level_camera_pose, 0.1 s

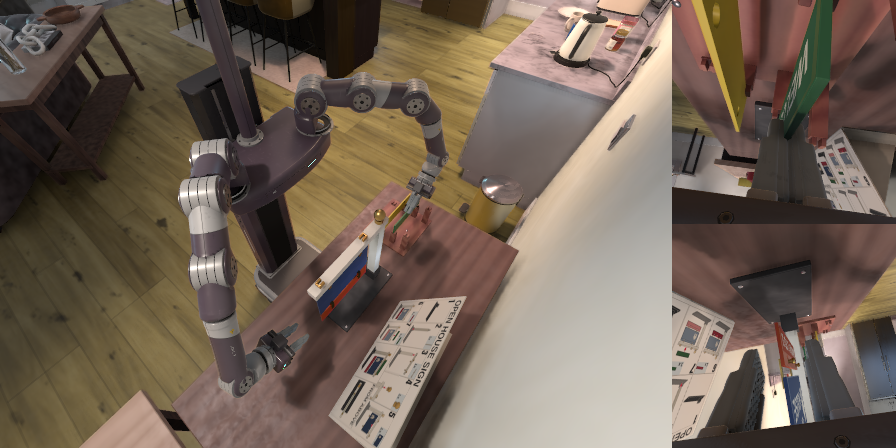R -131 912 253, 55 55 62, -74 -2 67, 36. L 265 938 735, -44 72 -54, 77 -2 -64, 4. Base. Camera 1071, -2 81 58, 100 2 0
R467728313555555562426498567036 L566735434456572446577498436004 B500500500

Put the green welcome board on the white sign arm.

R467728313556555562426498568036 L566727434457572445577498436000
